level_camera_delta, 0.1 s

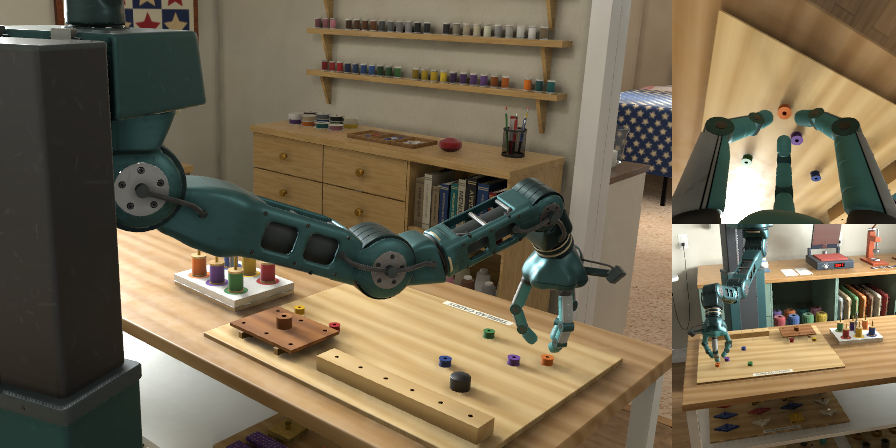R 352 509 1152, 0 100 0, -76 0 -66, 31, tips 0 -24 152, 20 12 152, -20 12 152. Base. Camera 1404, 1 27 96, 100 -2 0

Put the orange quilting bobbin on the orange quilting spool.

R502502499500501499501t500500500i501500500m499500500 B500500500
